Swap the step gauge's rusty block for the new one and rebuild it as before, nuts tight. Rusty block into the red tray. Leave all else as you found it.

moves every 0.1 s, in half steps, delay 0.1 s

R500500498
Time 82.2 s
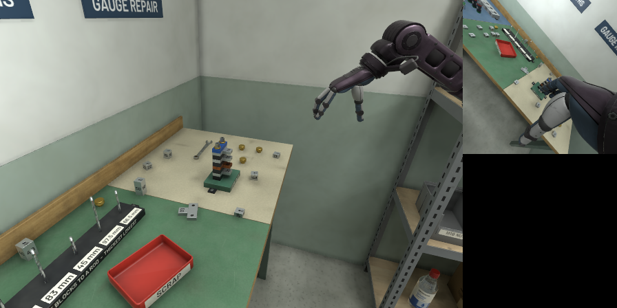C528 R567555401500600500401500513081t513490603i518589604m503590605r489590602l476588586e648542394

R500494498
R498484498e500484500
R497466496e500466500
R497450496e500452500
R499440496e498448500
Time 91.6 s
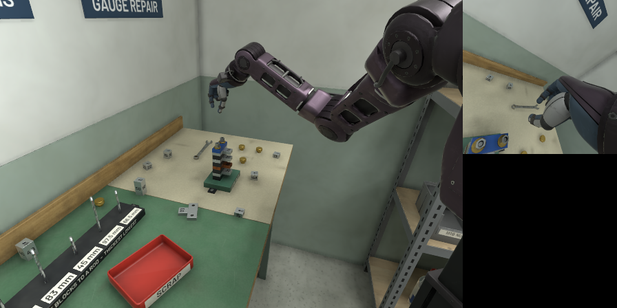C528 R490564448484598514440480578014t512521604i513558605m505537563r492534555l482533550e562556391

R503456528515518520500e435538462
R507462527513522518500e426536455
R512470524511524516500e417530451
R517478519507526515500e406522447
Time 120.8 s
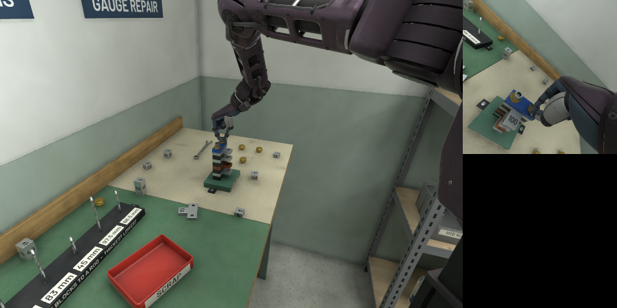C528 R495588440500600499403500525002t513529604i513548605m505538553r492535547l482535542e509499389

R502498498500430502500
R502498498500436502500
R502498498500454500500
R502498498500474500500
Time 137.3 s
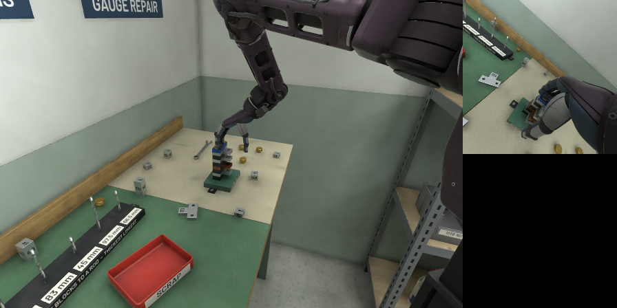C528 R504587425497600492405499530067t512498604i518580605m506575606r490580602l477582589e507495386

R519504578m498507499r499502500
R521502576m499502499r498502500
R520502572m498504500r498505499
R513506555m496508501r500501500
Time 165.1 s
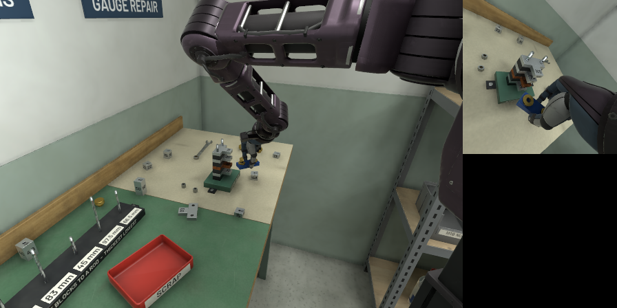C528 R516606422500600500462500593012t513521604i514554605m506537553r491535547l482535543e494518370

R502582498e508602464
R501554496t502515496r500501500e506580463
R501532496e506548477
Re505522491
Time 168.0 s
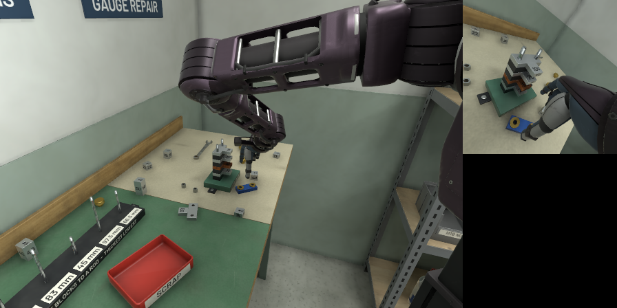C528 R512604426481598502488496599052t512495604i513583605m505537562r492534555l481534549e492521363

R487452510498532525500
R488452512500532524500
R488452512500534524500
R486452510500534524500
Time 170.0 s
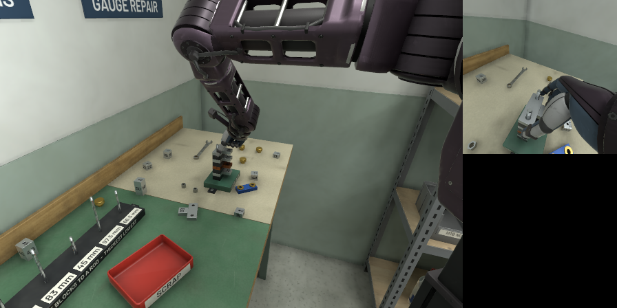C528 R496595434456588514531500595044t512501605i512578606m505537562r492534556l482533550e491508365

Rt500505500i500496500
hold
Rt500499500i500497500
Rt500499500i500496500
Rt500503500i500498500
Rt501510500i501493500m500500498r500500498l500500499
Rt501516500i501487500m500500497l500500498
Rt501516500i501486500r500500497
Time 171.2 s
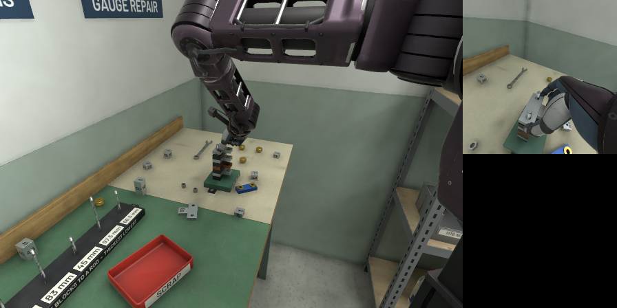C528 R496593434456589514531500595039t512504604i512573606m505537558r492533552l483533547e491507365

R504436499
R513440504m500500498r500500498l500500498e510442509
R532460519m500500498r500500498e519464531
R555484538e529488554
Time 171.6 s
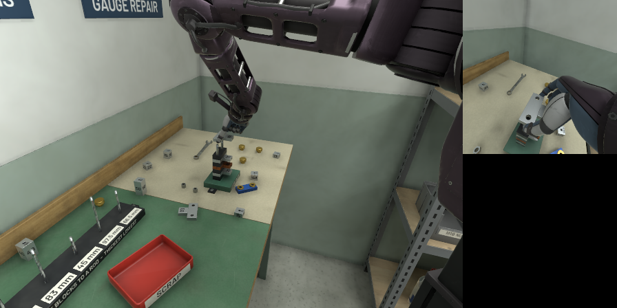C528 R498582435456588514531500595038t512504604i512573605m505537555r492533550l482533545e492495366

R578506554e541512574
R592518564m500501499r500501499l500501499e550526585
R598524567e559532588
R598524567e567538586
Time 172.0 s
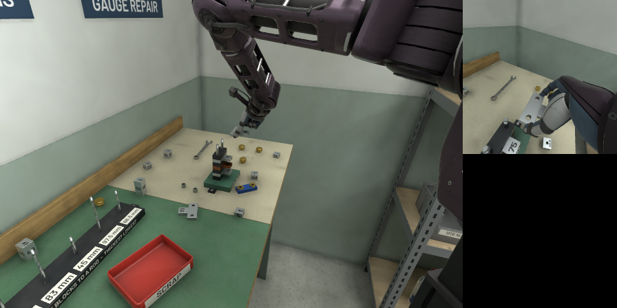C528 R513585447456589514531500595039t512504604i512573605m505538553r492534549l482534544e501499380

R598532565e574540583
R593542562m500500499r500501499l500501499e580544578
R579562552
R561584541e598552565
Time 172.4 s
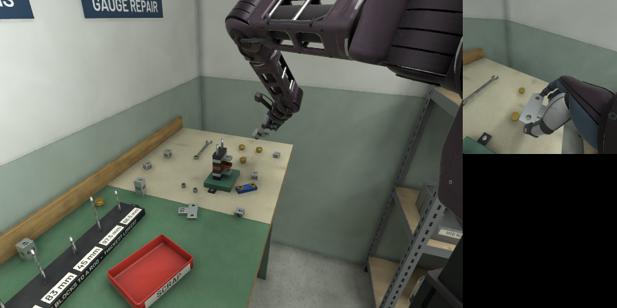C528 R529591458455588514530500595039t512504604i512573605m505538553r492535548l482534543e512505392

R537580528502502502500e617528568
R518564513r499501499e630502564
R506554499
R501552492
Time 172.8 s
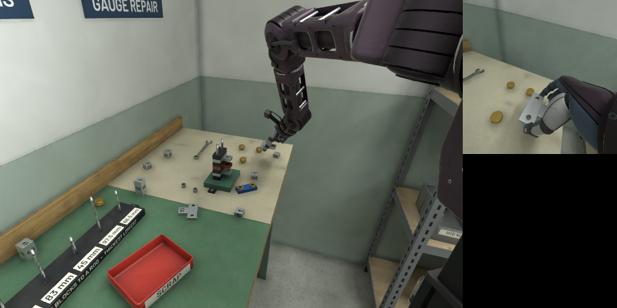C528 R536607463455588515532500595039t512504604i512573605m505538552r491536547l482535543e538511406

R499548494
R497552496
R500558498e563564502
R499550496
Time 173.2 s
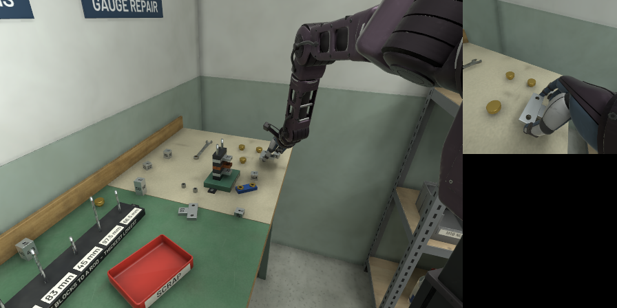C528 R536618463455588515532500595039t512504604i512573605m505538552r491536547l482535543e552519408

R499534494
R497514496
hold
hold
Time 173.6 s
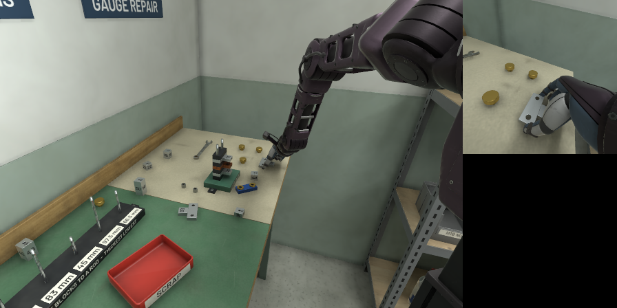C528 R536622463455588515531500595039t513504604i512573605m505538552r491536547l482535543e555524408

Rt501515500i501487500
R498500498500500498500t500507500i500494500
Rt500499500i500501500
R497500496500500500500t500497500i500502500
R499500496t500495500i500504500
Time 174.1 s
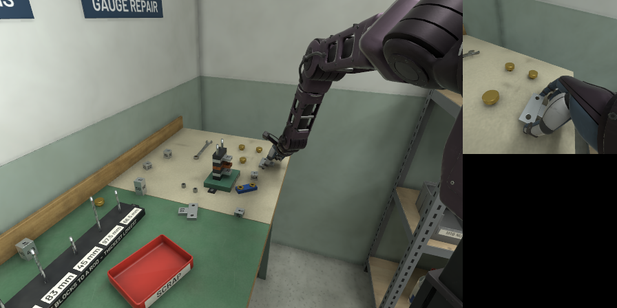C528 R536622463456588515531500595040t513504604i512575605m505538552r491536547l482535543e555524408

Rt500491500i500508500m500499503r500499502l500500501
Rt500491500i501509500m500499506r500498505l500498505
Rt500493499i501508499m500498506r500500504l500499504
Ri500501500m500499506r500500503l501498503
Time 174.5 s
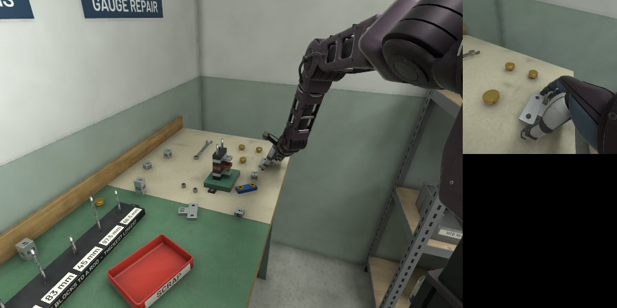C528 R536623463455588515531500595054t513494604i513584605m505537556r491534550l482534545e555524408

R498482498t500501500i500498500m500500504r500500502l501499502
R497460496t500502501m500501503l501499502
R483442481t500503501m500501502r500500502
R463434461i500502499l500500501
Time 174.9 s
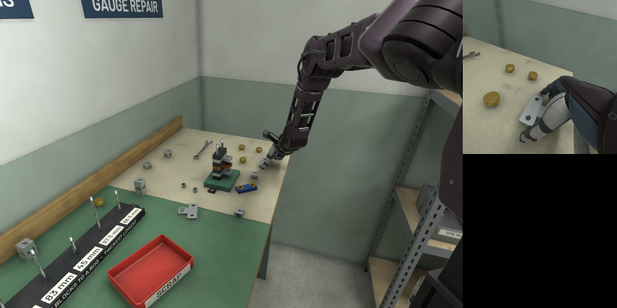C528 R535618463455588515531500595052t513494604i513581606m505536561r491534553l482532548e550518408

R444434442r500500502l500500501
R434434432l500500501
R429436425
R427436423r500500501e465426482
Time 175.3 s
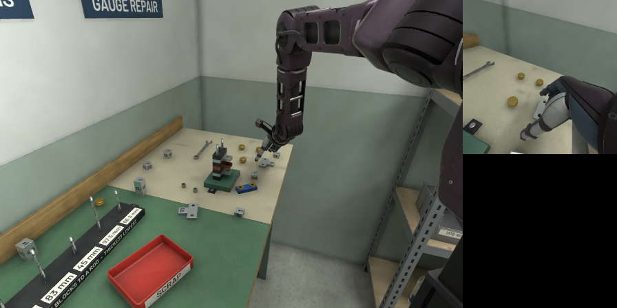C528 R525606452455588515531500595050t513496605i513580607m505537562r491534555l482532549e531504404

R427438423e479428483
R427440423e478432479
R420446432e458444468
R412462448e461464470
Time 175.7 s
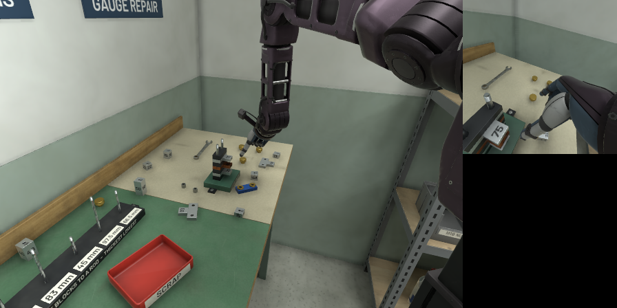C528 R513596440455588515531500595050t513496605i513580607m505537562r491534555l482532550e527493401

R412488472e468492479
R422514495e494526503
R449530508e547550537
R475536508e577564552
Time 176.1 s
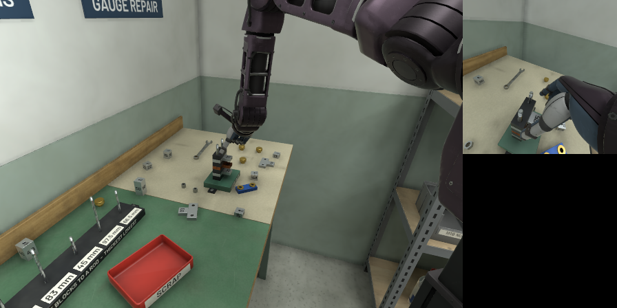C528 R496594434455588515531500595050t513496605i513580606m505537562r491534555l482532550e524493399

R496530501e563552538
hold
hold
hold
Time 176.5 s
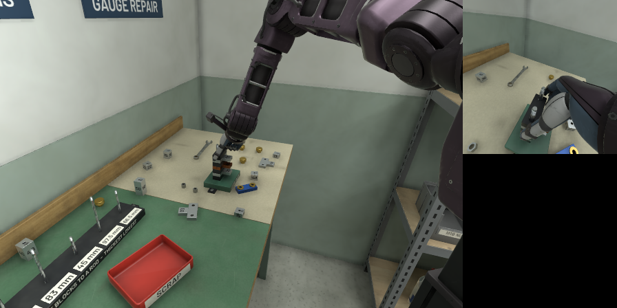C528 R494598435455588515531500595050t513496605i513580606m505537562r491534555l482532550e532499404

hold
R502500500t500504500i500501499
Ri500500499
Ri500501499
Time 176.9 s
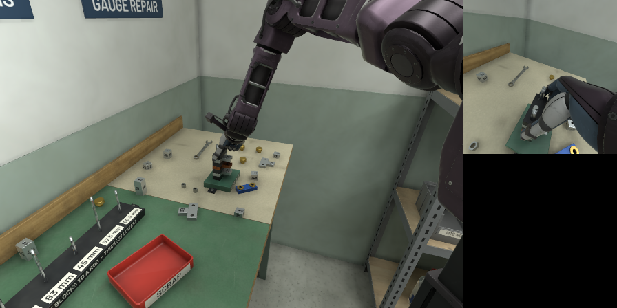C528 R494598435455588515531500595047t513498605i513579607m505537562r491534555l482532550e532499404

Rt500503499i500502498
Rt500503499
Rt500503500
Rt500505500i500507499
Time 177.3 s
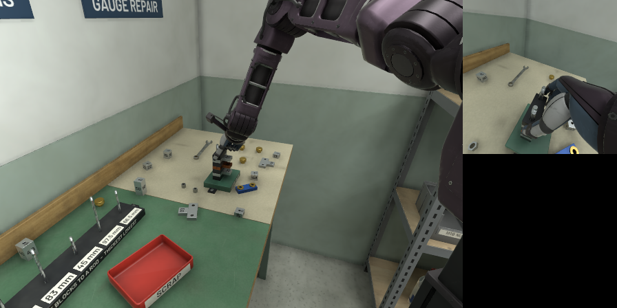C528 R494598435455588515531500595044t513501604i513579606m505537562r491534555l482532550e532499404

Ri500497501
Rt500509500i500490501m500500499r500500499l500501499
Rt500514500i500482501m500500497r500500497l501500498
Rt500516500i500485500l501500498
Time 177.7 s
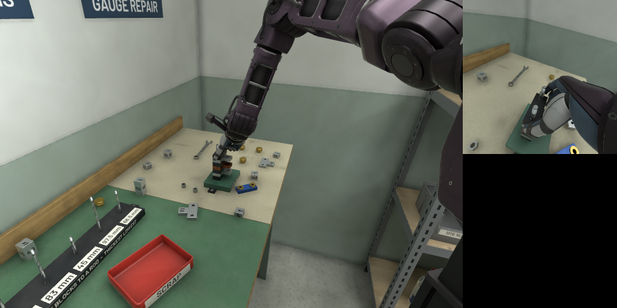C528 R494598435455588515531500595040t513504604i513575606m505537562r491534555l482533549e532499404

Rt501517500m500500497l501501498
R502496498t501516499i501488500m500500497r500500498l501500498
R502488498r500500498
R502474500m500500497r500500498l500500498
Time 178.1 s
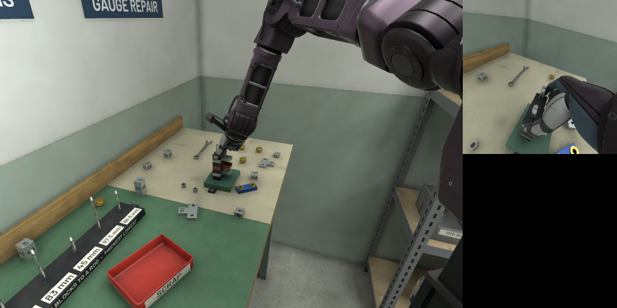C528 R494598434455588515531500595038t513505605i513574606m505537558r492534552l483533547e531499403

R502452500r500500498l500500498
R502436500
R502426500m500500498r500501498l500501498
R506432501e472430464
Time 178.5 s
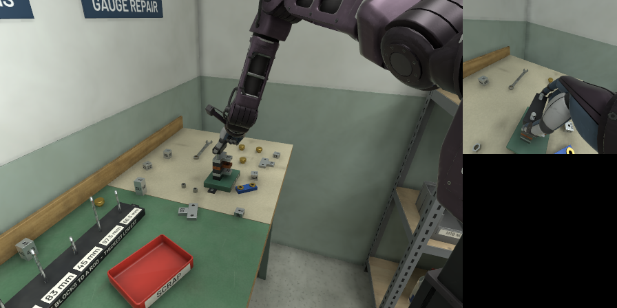C528 R494590435455588514531500595038t513505604i513574606m505537555r492534550l482533545e527487399

R516450512e475452470
R530474523m500501498r500501498l500501499e487474484
R550502543e511504508
R566522558e533528529
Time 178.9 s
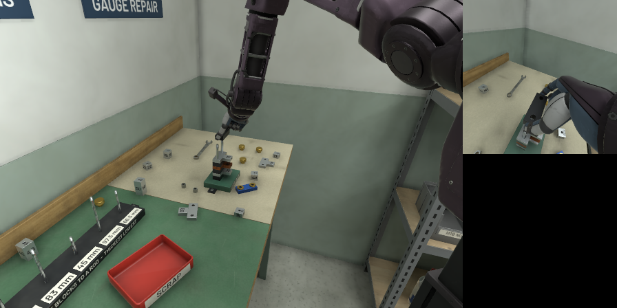C528 R498582438455588515531500595038t513506604i513575606m505537553r492535548l482534543e525481396

R578536566e540544536
R580544568e536550533
R577550564
R571560559
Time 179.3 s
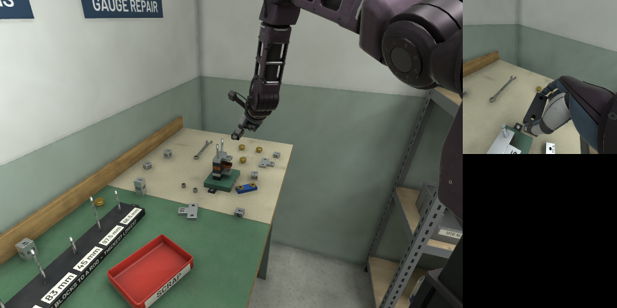C528 R510588449455588514531500595038t513506604i513575606m505538552r492536547l482535543e530487401

R561578549
R545592537
R526602520
R511600506
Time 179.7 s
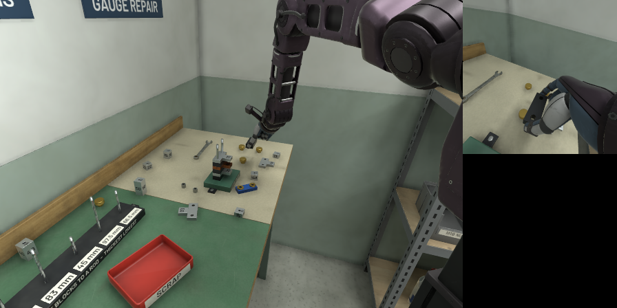C528 R522605460455588514531501595038t513506604i513575606m505538552r492536547l482535543e541508407

R502584498
R499564494
R497540494
R499520496
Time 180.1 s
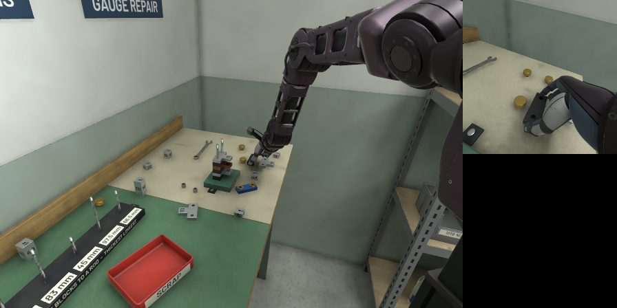C528 R523619460455588514531500595038t513506604i513575606m505538552r492536547l482535543e547520407

R500506498
hold
hold
Rt500509500i500491500
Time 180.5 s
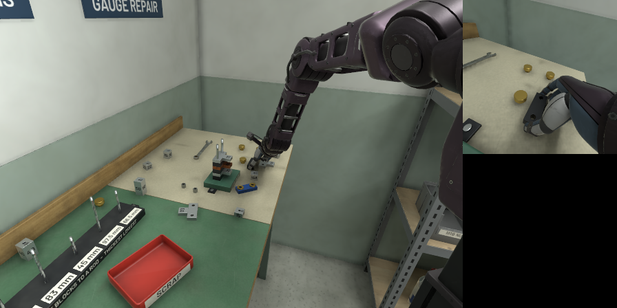C528 R523622460455588515531500595039t513505604i513576606m505538552r492536547l482535543e548524407

Rt500502500i500498500
Rt500498500i500501500
Rt500496500i500503500
Rt500492500i500506500m500500501r500500501l500500501
Rt500491500i500508499m500499505r500500503l500499502
Rt500494500i500503500m500498506r500499503l501498503
Rm500499506r500499506l500499504
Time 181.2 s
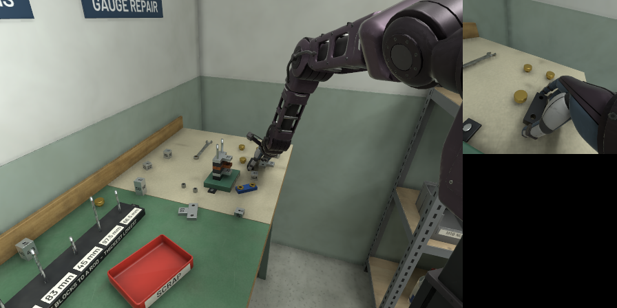C528 R523622460455588515531500595051t513496604i513583605m505537555r492535549l482534544e548524407

R500492498i500499500m500500505r500499504
R500470498r500500503l500500502
R497446494m500500503r500500502l500500501
R493430483l500500501
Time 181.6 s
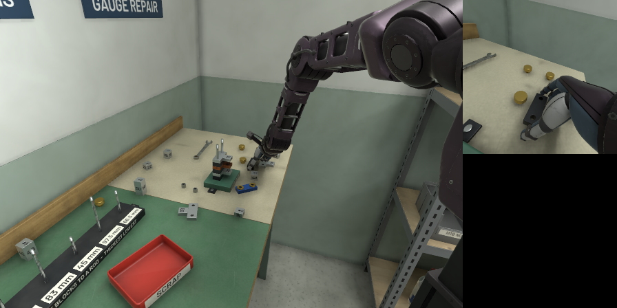C528 R523619460455588515531500595051t513496604i513583606m505536561r492534553l482533547e546519407

R484426466m500500501l500500501
R472426442r500499501l500500501
R461428423l501499502
R457432410r500500501
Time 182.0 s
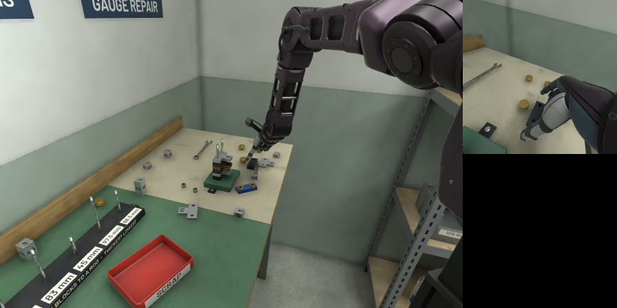C528 R519606453455588515531500595052t513496605i513583605m505536562r492534555l482533549e538503406

R453434408
R449438411
R441450427e474454480
R427476453e486484490
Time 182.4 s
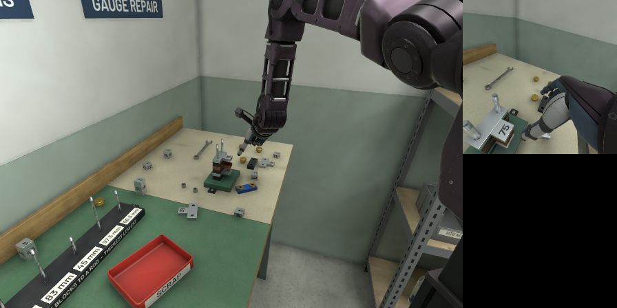C528 R510593437455588515531500595052t513496605i513583605m505536562r492534556l482532550e531490402

R422504482e496520503
R433532501e510548514
R457544507
R481544505
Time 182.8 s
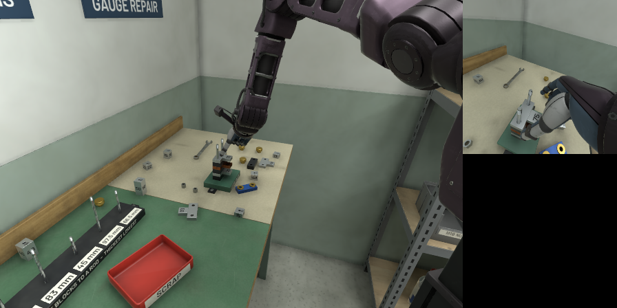C528 R497595433455588515531500595052t513496605i513583605m505536562r492534556l482532550e532496403

R496536501
R502520498
hold
hold
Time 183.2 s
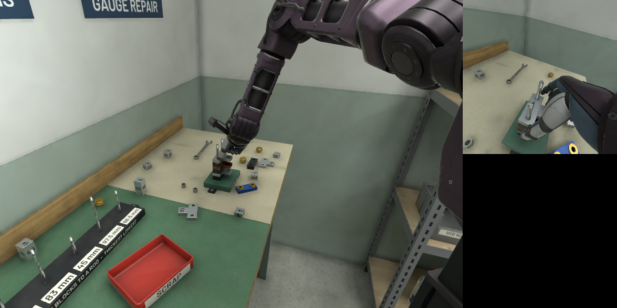C528 R496601434455588515531500595052t513496605i513583605m505536562r492534556l482532550e535503405

Rt500502500i500498500
Rt500505500i500495500
Rt500505500i500495500
Rt500505500i500495500
Rt500504500i500495500
Rt500505500i500495500
Ri500495500
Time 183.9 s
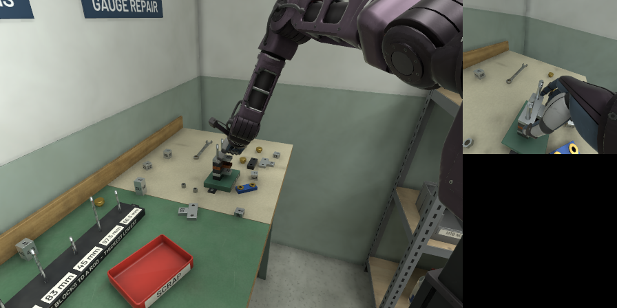C528 R496601434455588515531500595039t513503604i513574605m505536561r492534555l482533549e535503405

Rt500503500i500497500
Rt500508500i500491500m500500498r500500498l500501499
Rt501515500i501486500m500500497l500500498
Rt501516500i501485500r500500497l501500498
R499492496t501517499i501484499m500500497l501500498
R499482496m500500497r500500498l501500498
R500462498r500500498l500500498
R500444498m500500497r500500498l500500498
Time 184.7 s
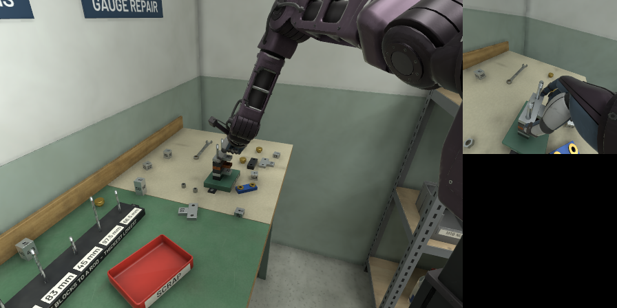C528 R496600434455588515531500595038t513504604i513573605m505536558r492534552l483533547e533499404

R500428498
R502424498i501484499m500500498r500500498l500500498
R508432497m500500498r500500498e470430464
R514448498e474446468
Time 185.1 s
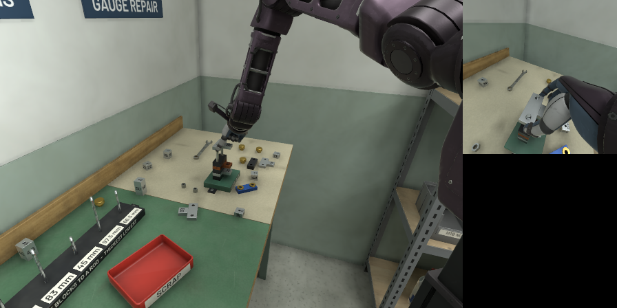C528 R496587434455588515531500595038t512504604i512573605m505537555r492534550l482533545e526484398

R536476498m500501498r500501498l500501499e487472482
R562504498
R588528496
R603542495
